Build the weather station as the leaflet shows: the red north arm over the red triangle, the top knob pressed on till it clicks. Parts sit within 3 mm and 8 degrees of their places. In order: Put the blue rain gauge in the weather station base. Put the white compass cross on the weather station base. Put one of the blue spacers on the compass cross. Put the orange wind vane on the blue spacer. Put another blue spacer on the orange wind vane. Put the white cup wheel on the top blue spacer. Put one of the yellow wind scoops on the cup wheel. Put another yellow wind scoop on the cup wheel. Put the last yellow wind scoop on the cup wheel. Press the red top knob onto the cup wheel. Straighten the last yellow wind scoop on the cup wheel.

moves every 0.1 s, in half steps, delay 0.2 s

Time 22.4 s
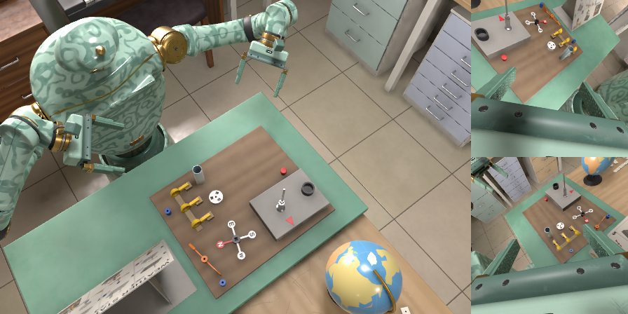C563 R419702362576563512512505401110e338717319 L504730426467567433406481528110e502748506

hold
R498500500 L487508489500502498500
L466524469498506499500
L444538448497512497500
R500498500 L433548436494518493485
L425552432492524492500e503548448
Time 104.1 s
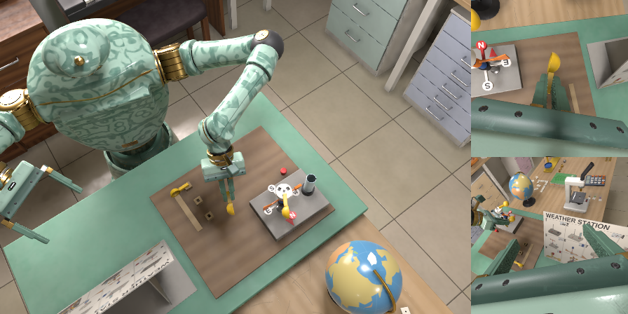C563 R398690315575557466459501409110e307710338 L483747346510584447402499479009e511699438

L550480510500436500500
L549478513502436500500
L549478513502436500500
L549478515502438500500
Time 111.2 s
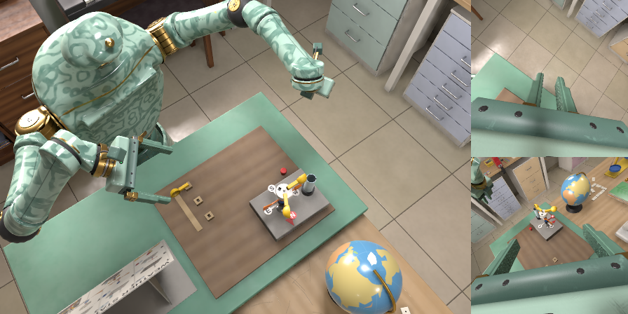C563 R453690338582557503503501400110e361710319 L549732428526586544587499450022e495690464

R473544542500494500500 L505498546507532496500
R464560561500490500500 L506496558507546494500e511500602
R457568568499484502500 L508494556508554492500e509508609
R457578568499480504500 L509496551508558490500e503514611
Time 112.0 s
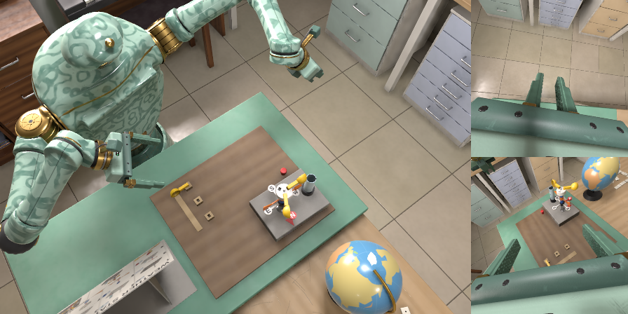C563 R441712357580558515518500402094e353724315 L551731444556578528546498411022e497692494

R479606532499476504476 L505496536503558487500e489584596
R487608522499476504500 L504496534500558485500e480594594
R491608513499476502486 L503496536499556486500e470594588
R494610508499478502500 L501496537499556486500e460590580
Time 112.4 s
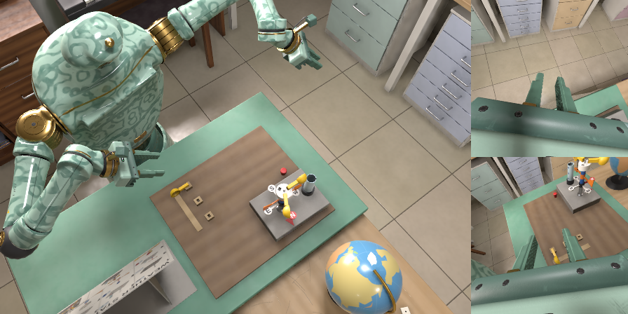C563 R436734365575560528535500406044e346738315 L553730451571571502505498400022e496707516

R495610505500478502500 L501496539497556486500e452586572
R495610505500480502500 L500496543495558487500e448582565
R497608503499482502500 L499496546493554489500e444568557
R499596504499486502500 L499494546493544489500
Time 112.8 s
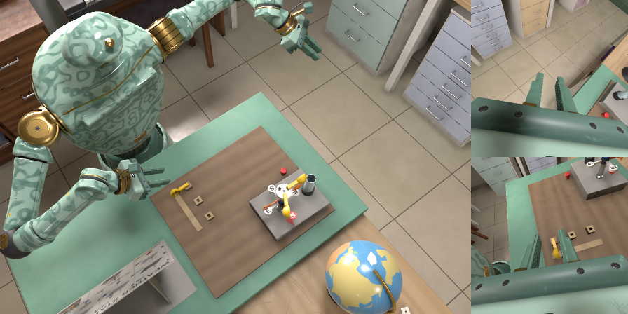C563 R435754367569561538548500412030e338750318 L554730458573564476470498405022e489726532

R501580504499490502500 L500496539496532493500
R503558505 L500496523497518497500
R505540505500498500500
R508526506
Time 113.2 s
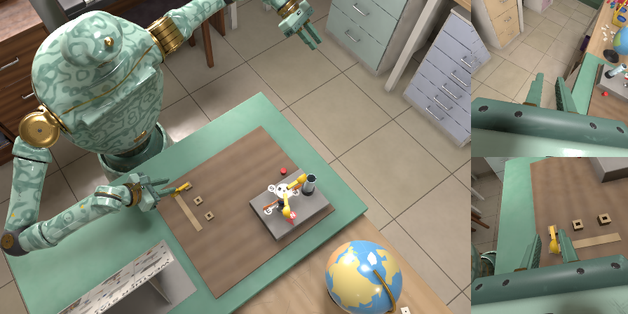C563 R435774368564563545557500418030e334758322 L554729468565557450440499420022e479737541

R508514506
R505506505
hold
hold
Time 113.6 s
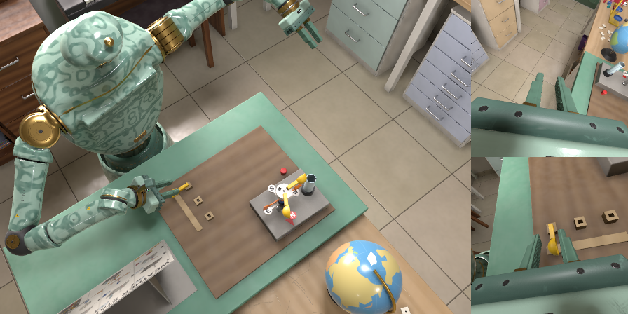C563 R437781369563563546558500419030e335762323 L554729469564557448438498421022e478738542

hold
R512510507
R526522514
R532530521
R530528519498502500500
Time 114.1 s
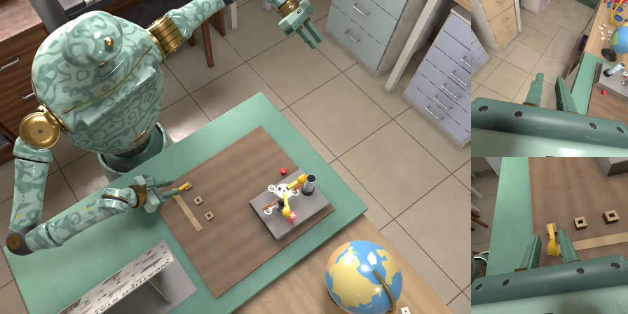C563 R438782369563563545558500419030e336762323 L554729469564557448438498421022e478738542

R523522517
R516514513
R508508506
hold
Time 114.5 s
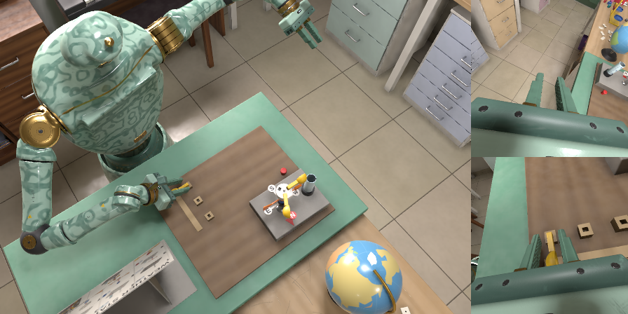C563 R444788373563563545558500418030e343767325 L554729469564557448438498421022e478738542

hold
hold
R498498500500500500470
hold
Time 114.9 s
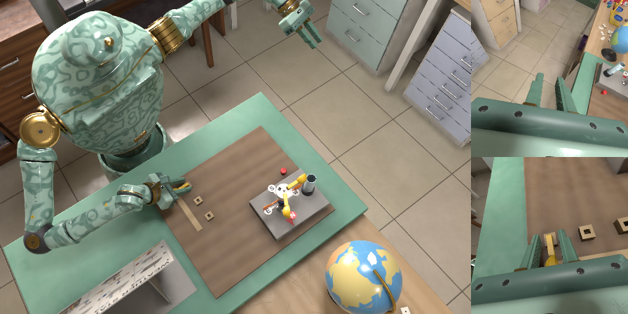C563 R446789374563563544557500418030e344768325 L554729469564557448438498421022e478738542

hold
hold
R499490502
R498474500
R504448499500502500500
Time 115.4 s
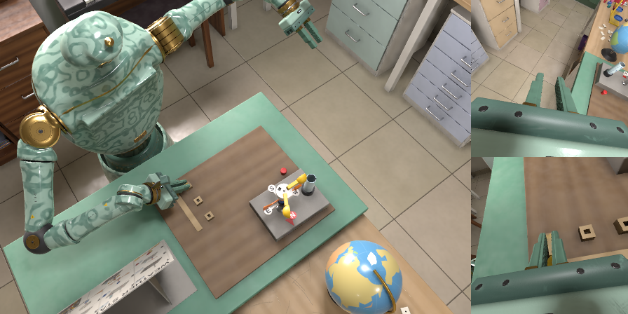C563 R445789374564563544557500418009e344768325 L554729469564557448438498421022e478738542

R514424497500506500500
R533414492500514500500
R558414485500524500500
R575426479500532500500
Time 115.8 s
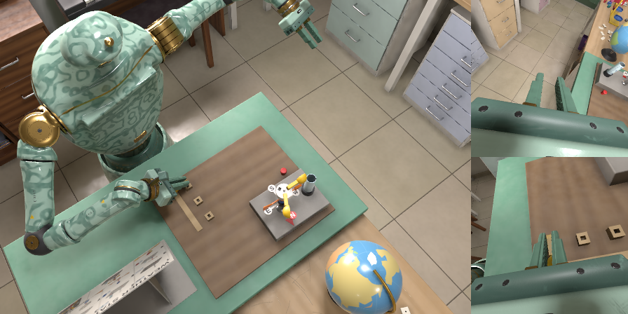C563 R447779374564563543556500417008e347764323 L554729469564557448438498421022e478738542

R585440477500538498500
R585454477500540498500
R583462477500540498500
R579466476500540498500
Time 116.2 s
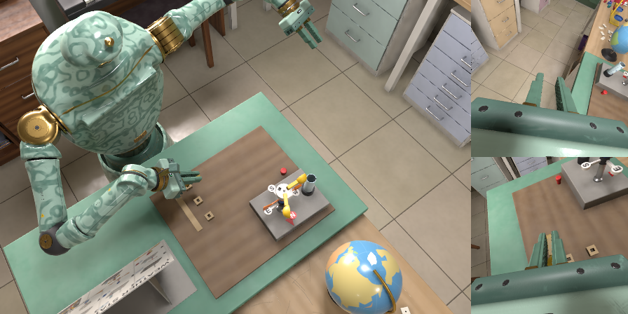C563 R461764370572563529538500407008e363758322 L554729469564557448438498421022e478738542

R577466477500540498500
R577466477500540500500e573454521
R577468479500540500500e571436519
R577468477498540499500e565420523
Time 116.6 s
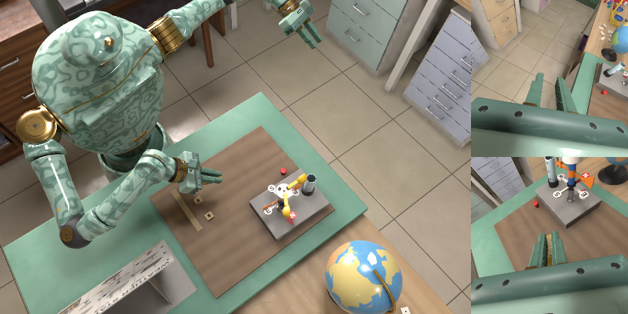C563 R478756365577563508510501401008e379752326 L554729469564557448438498421022e478738542

R579466476498538499500e563410530
R582462475500538498500e564404542
R584464475500538500500e566406558
R581464476498534500500e560418565
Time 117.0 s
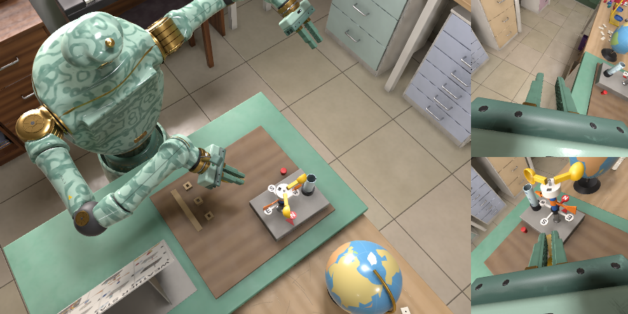C563 R494749360577563487482501402008e394736331 L554729469564557448438498421022e478738542

R569470479498526499500e551434565
R554480484500518498500e536454555
R540486488500510498500e525468543
R527494491500506500500e518486531
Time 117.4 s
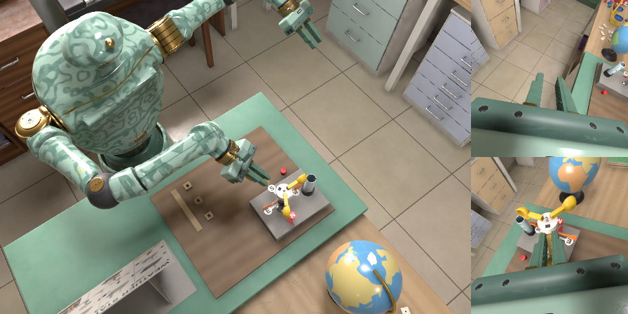C563 R511743355571563469460501409008e406719344 L554729469564557448438498421022e479738542

R517504494e511496518
R507508496
R501508498
R500506500
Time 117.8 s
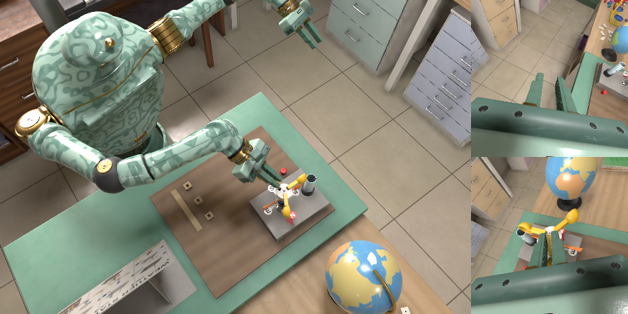C563 R518741353569563465455501411008e411715351 L554729469564557448438498421022e479738542

R500504500
hold
hold
hold
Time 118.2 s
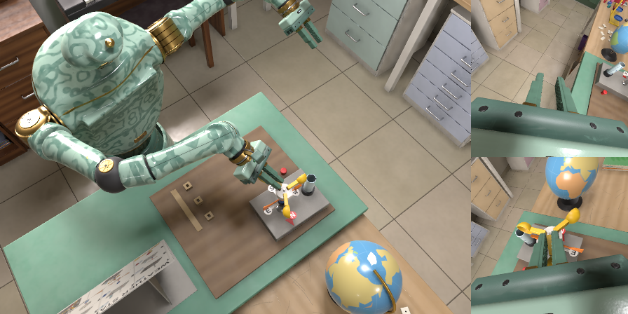C563 R518743353570563465455501411008e411716351 L554729469564557448438498421022e479738542

R498500500
R498504500498498499500
R498506500
R500508500498498500500
R500510500
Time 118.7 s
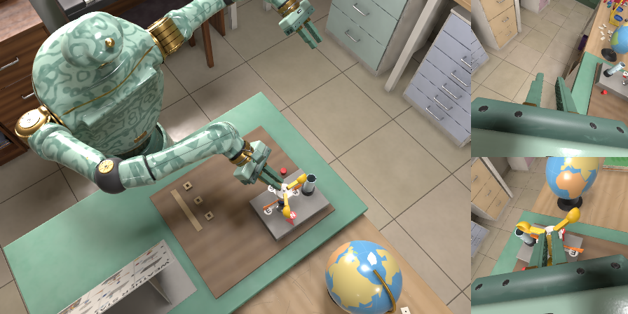C563 R518743353570562465455500411008e411716351 L554729469564557448438498421022e479738542

R499510502
R498510500
R498510500
R498510500500502500500
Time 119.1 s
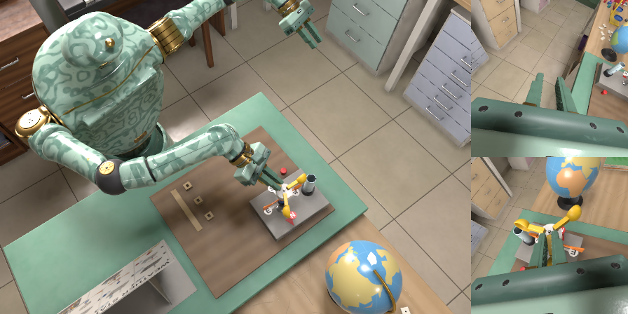C563 R518746353570562465456500410008e411717350 L554729469564557448438498421022e478738542

R498510500
hold
hold
hold
